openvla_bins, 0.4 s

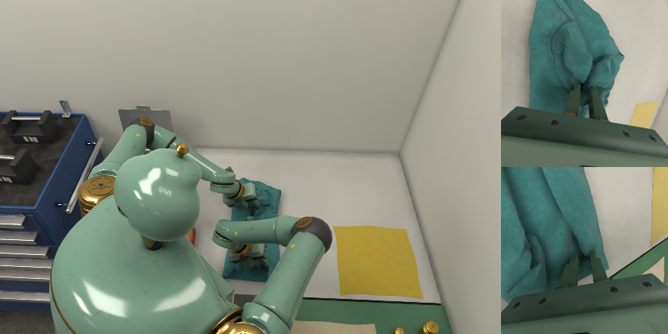R 37 308 1221, 49 58 66, 87 -25 -42, 22. L 11 135 1361, 47 42 78, 88 -29 -37, 16. Base. Camera 1131, -1 -68 -74

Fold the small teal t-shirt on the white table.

125 128 128 128 128 128 51 126 127 127 128 128 128 50 128 128 128
